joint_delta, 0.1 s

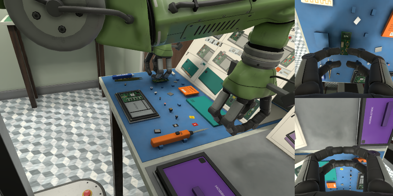R joints 10 -23 65 58 136 125 -54, 456 -265 85, -1 0 -100, -100 0 1, 0, tips 18 -7 126, 18 4 126, -18 5 126, -18 -6 126. L joints -10 -8 44 58 139 123 -119, 457 125 24, -11 -1 -99, 7 -100 0, 13, tips 18 14 131, 18 -15 130, -18 -14 130, -18 14 131. Torso joints 811. Base. Camera 147 -485 350, 36 77 -53, 92 -39 6

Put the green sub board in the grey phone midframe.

Rt500513491i500480484m500480484r500521484 L507513492487506482466501t500500500i500500500m500500500r500500500 B500500500
